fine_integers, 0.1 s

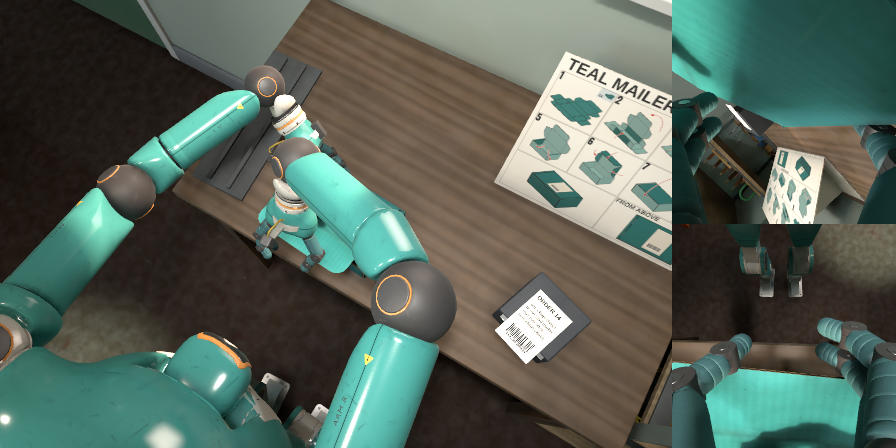R 367 36 133, -43 -2 -90, -4 100 0, 55, tips 0 -36 145, 12 36 147, -12 35 146. L 537 26 106, -25 -75 -62, 71 30 -64, 113, tips 0 68 144, 12 -63 147, -12 -63 147. Base. Camera 244 -221 1042, 23 22 -95, 50 -86 -8
36690,3607,13303,597,-26937,84,5477,0,-3638,14536,1151,3581,14681,-1152,3517,14643,53741,2637,10623,12246,24234,-13024,11341,0,6768,14446,1152,-6269,14667,-1151,-6297,14704,0,0,0

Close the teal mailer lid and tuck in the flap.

37468,3531,12045,989,-27271,-31,5253,0,-3421,14504,1152,3589,14675,-1151,3613,14640,53723,2502,10390,12096,24315,-13089,9841,0,5195,14739,1152,-6196,14666,-1151,-6334,14696,-5,-1,-1
